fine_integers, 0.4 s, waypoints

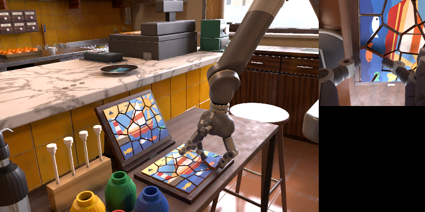R 384 316 45, 9 0 -100, 100 1 9, 44, tips 0 -36 175, 30 103 174, 0 32 177, -30 94 177. Base. Camera -15 1039 517, 62 -71 -33, -76 -65 -3
38368,31649,4524,21620,21922,996,4397,0,-3566,17512,3034,10272,17354,0,3161,17735,-3034,9442,17650,0,0,0

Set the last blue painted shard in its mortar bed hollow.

38359,31629,4449,21619,21925,994,4837,0,-3829,17546,3034,10372,17354,0,3483,17748,-3034,9424,17660,-1,1,0
